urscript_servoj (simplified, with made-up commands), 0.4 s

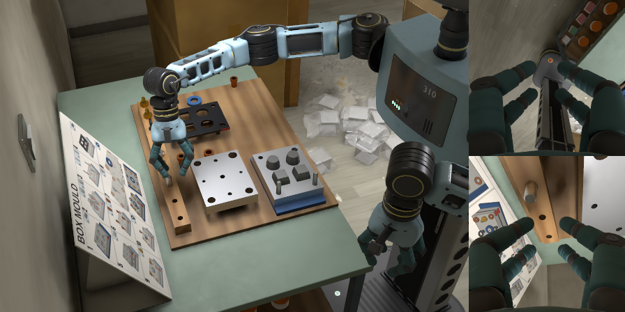R joints 80 38 -71 57 -88 85 40, 627 -249 122, 11 32 -94, -92 39 2, 27, tips 19 -21 131, 19 21 131, -19 21 131, -19 -21 131. L joints 110 65 -88 110 -75 106 -20, 422 279 247, -1 0 -100, 39 -92 0, 22, tips 19 19 131, 19 -19 131, -19 -19 131, -19 18 131. Torso joints 724. Base. Camera 905 668 1037, -32 -66 -68, -88 47 -4
right: servoj([1.4020, 0.6582, -1.2367, 0.9944, -1.5364, 1.4774, 0.7010])
right: rq_move(194)
right: set_thumb([0.019, -0.021, 0.131])
right: set_index([0.019, 0.021, 0.131])
right: set_middle([-0.019, 0.021, 0.131])
right: set_ring([-0.019, -0.021, 0.131])
left: servoj([1.9127, 1.1413, -1.5369, 1.9274, -1.3088, 1.8443, -0.3480])
left: rq_move(205)
left: set_thumb([0.019, 0.019, 0.131])
left: set_index([0.019, -0.019, 0.131])
left: set_middle([-0.019, -0.019, 0.131])
left: set_ring([-0.019, 0.018, 0.131])
set_torso([0.724])
set_base([0.000, 0.000, 0.0000])

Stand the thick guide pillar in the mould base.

right: servoj([1.4068, 0.6144, -1.2384, 0.8692, -1.5516, 1.4462, 0.6544])
right: set_index([0.019, 0.022, 0.131])
left: servoj([1.9128, 1.1417, -1.5368, 1.9274, -1.3076, 1.8447, -0.3481])
left: rq_move(204)
left: set_thumb([0.019, 0.019, 0.132])
left: set_ring([-0.019, 0.019, 0.131])
set_base([0.000, 0.000, 0.0002])
